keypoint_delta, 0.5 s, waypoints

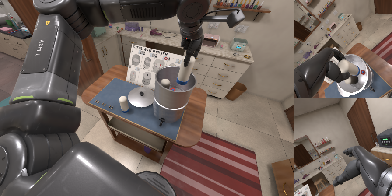R 492 101 -27, -15 30 94, 92 -32 24, 96, tips 15 -12 123, 21 106 124, 4 106 125, -13 107 122, -28 104 102. L 174 236 412, 0 100 0, -57 -1 -82, 42, tips 16 -18 124, 25 -74 126, 7 -75 125, -10 -43 56, -22 -42 51. Base. Head 30 48. Camera 1473, 1 75 66, 100 -2 0

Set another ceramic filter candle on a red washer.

R499499500500501499500500499t500500500i500500500r500500500 L506499499509501513492501489t501478496i498511498m500511497r500500500l500500500 B500500500
